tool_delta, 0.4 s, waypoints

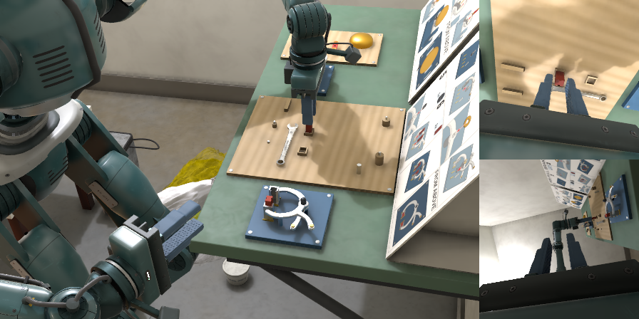R -116 647 662, 64 -1 77, 0 100 1, 25. L 79 805 1105, 0 100 -1, -26 -1 -97, 23. Base. Camera 1641, -5 64 77, 100 8 0

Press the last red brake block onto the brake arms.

R500500500500500500500 L499500504500499500477 B500500500
